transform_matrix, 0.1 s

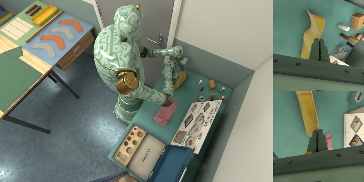R 400 -39 131, 36 -25 -90, 74 -51 44, 2. L 494 95 132, 37 -25 -90, 73 -52 44, 2. Base. Camera 125 -658 1288, -4 44 -90, 100 -3 -6
right matrix: 0.563 0.743 0.362 0.400 0.827 -0.506 -0.247 -0.039 -0.001 0.438 -0.899 0.131; gripper: 0.002
left matrix: 0.575 0.730 0.370 0.494 0.818 -0.519 -0.247 0.095 0.012 0.445 -0.896 0.132; gripper: 0.002
base: 0.000 0.000 0.000

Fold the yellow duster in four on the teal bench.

right matrix: 0.563 0.731 0.385 0.388 0.826 -0.499 -0.261 -0.032 0.002 0.465 -0.885 0.123; gripper: 0.005
left matrix: 0.574 0.717 0.395 0.484 0.819 -0.507 -0.270 0.101 0.007 0.479 -0.878 0.124; gripper: 0.000
